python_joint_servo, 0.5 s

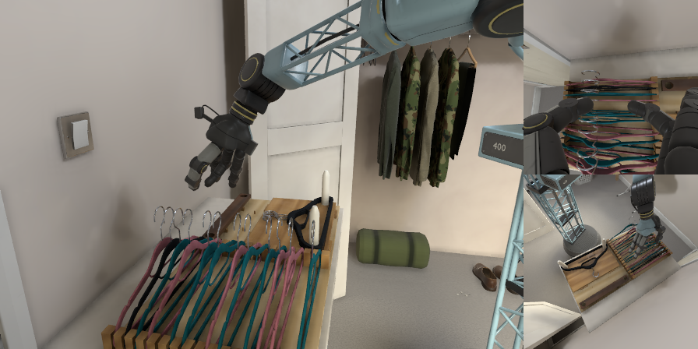R joints -32 70 -73 98 102 54 50, 882 -176 266, 53 -9 -85, -51 -83 -23, 55, tips 0 -40 163, 30 123 159, 0 38 165, -30 122 159. Torso joints 635. Base. Camera 948 653 541, -23 -93 -30, -97 25 -1
arm.servo_j([-0.551, 1.221, -1.275, 1.716, 1.787, 0.942, 0.866])
arm.gripper.move(0.055)
arm.move_thumb(0.000, -0.040, 0.163)
arm.move_index(0.030, 0.123, 0.159)
arm.move_middle(0.000, 0.038, 0.165)
arm.move_ring(-0.030, 0.122, 0.159)
torso.move(0.635)
base.move(0.000, 0.000, 0.000)

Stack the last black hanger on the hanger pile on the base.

arm.servo_j([-0.606, 1.251, -1.242, 1.690, 1.932, 0.845, 0.834])
arm.move_index(0.030, 0.125, 0.156)
arm.move_middle(0.000, 0.039, 0.166)
arm.move_ring(-0.030, 0.126, 0.156)
